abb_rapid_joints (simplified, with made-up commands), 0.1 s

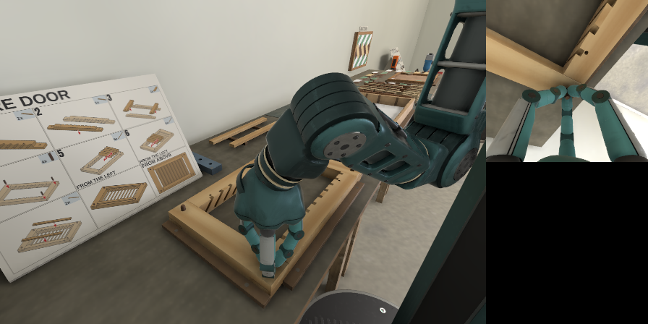R joints -38 -2 122 -33 -101 -122, 342 143 47, -4 7 -100, -85 51 7, 4, tips 0 -10 151, 9 5 152, -10 6 152. Torso joints 710. Base. Camera 337 394 357, 15 -86 -48, -99 -16 -2
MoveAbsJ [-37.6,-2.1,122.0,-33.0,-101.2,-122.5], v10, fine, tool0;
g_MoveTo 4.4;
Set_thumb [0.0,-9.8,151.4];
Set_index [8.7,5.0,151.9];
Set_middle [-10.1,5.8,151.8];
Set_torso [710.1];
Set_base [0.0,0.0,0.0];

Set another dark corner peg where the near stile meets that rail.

MoveAbsJ [-37.6,-2.1,122.0,-33.0,-101.3,-122.6], v20, fine, tool0;
g_MoveTo 5.0;
Set_thumb [0.0,-10.7,151.3];
Set_index [9.8,5.1,152.0];
Set_middle [-11.2,5.9,151.9];
Set_base [0.2,0.0,0.0];
